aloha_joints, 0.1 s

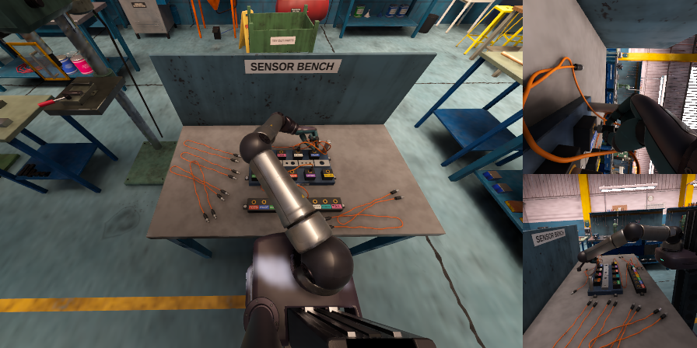R joints -29 82 -52 56 -12 77 55, 605 -116 92, -63 -50 -60, 51 -84 18, 0, tips 13 38 124, 15 61 126, 6 45 62, -10 43 56, -22 42 51. Torso joints 751. Base. Head 0 57. Camera 13 155 763, 54 0 -84, 0 -100 0
[-0.513, 1.427, -0.907, 0.973, -0.217, 1.347, 0.958, 0.00, 0.013, 0.038, 0.124, 0.015, 0.061, 0.126, 0.006, 0.045, 0.062, -0.010, 0.043, 0.056, -0.022, 0.042, 0.051, 0.751, 0.000, 0.000, 0.000, 0.000, 1.000]

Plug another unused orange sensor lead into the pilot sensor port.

[-0.519, 1.443, -0.914, 0.970, -0.215, 1.352, 0.987, 0.00, 0.017, 0.056, 0.118, 0.018, 0.042, 0.119, 0.006, 0.046, 0.062, -0.010, 0.043, 0.056, -0.021, 0.041, 0.051, 0.751, 0.000, 0.000, 0.000, 0.000, 1.000]
